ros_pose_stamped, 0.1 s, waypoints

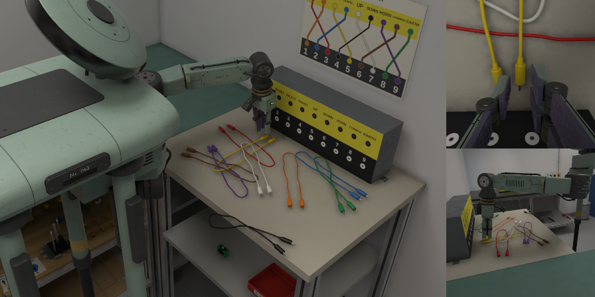R 821 125 54, 16 -1 -99, 4 100 0, 21. Base. Camera -312 -833 997, 57 58 -58, 73 -68 3
pose: {position: {x: 0.8213, y: 0.1248, z: 0.0544}, orientation: {x: 0.021, y: 0.996, z: -0.001, w: 0.082}}
gripper: {position: 0.0210}
base: {forward: 0.0000, left: 0.0000, turn_left: 0.000}

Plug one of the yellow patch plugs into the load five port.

pose: {position: {x: 0.8185, y: 0.1235, z: 0.0293}, orientation: {x: 0.011, y: 0.997, z: 0.001, w: 0.082}}
base: {forward: -0.0001, left: 0.0000, turn_left: 0.000}
